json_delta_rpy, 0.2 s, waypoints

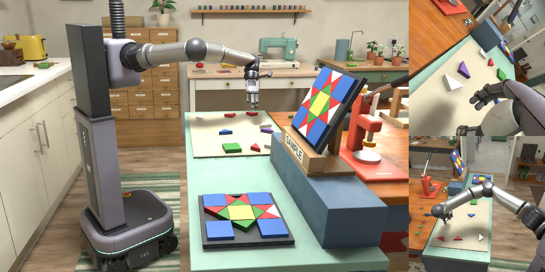R 422 -507 881, 0 0 -100, -66 -75 0, 35, tips 13 16 104, 20 63 105, 5 63 105, -8 34 55. Base. Camera -551 -1488 1269, 55 76 -36, 81 -59 0

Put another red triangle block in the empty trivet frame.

{"arm": {"position": {"x": 47.5, "y": 54.9, "z": -17.5}, "rotation": {"roll": 0.0, "pitch": 0.1, "yaw": -6.5}, "thumb": {"thumb_x": 0.2, "thumb_y": -0.3, "thumb_z": 0.0}, "ring": {"ring_x": 0.0, "ring_y": 0.0, "ring_z": -0.8}}, "base": {"forward": -0.1, "left": 0.0, "turn_left": 0.0}}
